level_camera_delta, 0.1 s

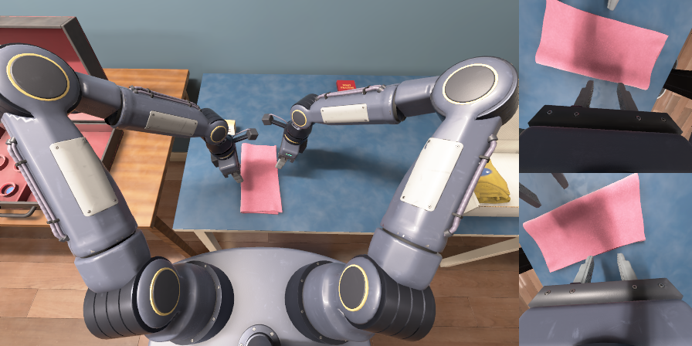R 70 666 432, -22 97 1, 22 4 97, 44. L -67 665 381, 23 97 0, 19 -5 -98, 44. Base. Head 0 60. Camera 737, 0 87 49, 100 0 0

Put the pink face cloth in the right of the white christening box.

R492511486502489500500 L506512509503511500500
